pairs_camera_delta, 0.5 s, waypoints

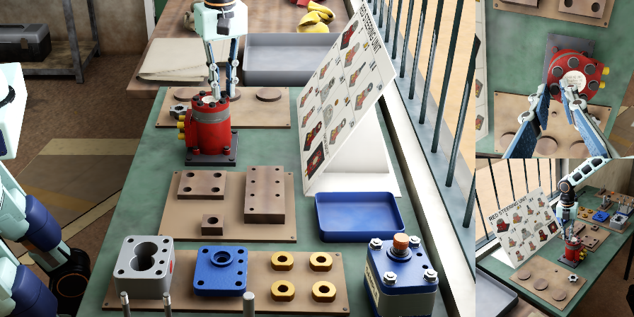R -31 -151 1288, 2 84 54, -93 21 -29, 19. Base. Camera 1527, -2 -85 -53

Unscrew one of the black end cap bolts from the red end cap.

position x=+1 y=+0 z=+0 rotation rx=-0.3 ry=-13.3 rz=-8.2 grip=-11 | base forward=+0 left=+0 turn_left=+0.0
